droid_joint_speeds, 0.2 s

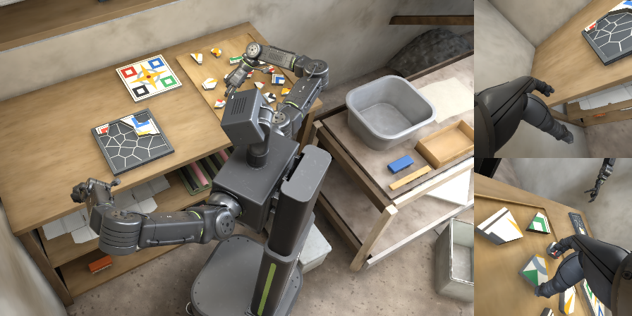R joints 81 98 -93 90 132 -69 -108, 384 -491 47, 26 -2 -97, 12 99 1, 68, tips 13 -1 105, 20 79 106, 5 79 106, -8 34 55, -18 33 50. L joints -34 133 16 116 77 -26 58, 519 268 111, 0 -1 -100, -98 18 0, 79, tips 13 7 104, 20 -85 106, 5 -85 105, -8 -34 55, -18 -33 50. Torso joints 641. Base. Camera -241 790 1492, 25 -54 -80, -87 -48 6

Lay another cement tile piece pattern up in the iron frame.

[-0.01, 0.00, 0.00, -0.01, 0.00, -0.01, -0.01, 0.17, 0.000, 0.000, 0.000, 0.000, 0.000, 0.000, 0.000, 0.000, 0.000, 0.000, 0.000, 0.000, 0.000, 0.000, 0.000, 0.00, 0.00, 0.00, 0.00, 0.00, 0.00, 0.00, 0.02, 0.000, 0.000, 0.000, 0.000, 0.000, 0.000, 0.000, 0.000, 0.000, 0.000, 0.000, 0.000, 0.000, 0.000, 0.000, 0.000, 0.000, 0.000, 0.00]
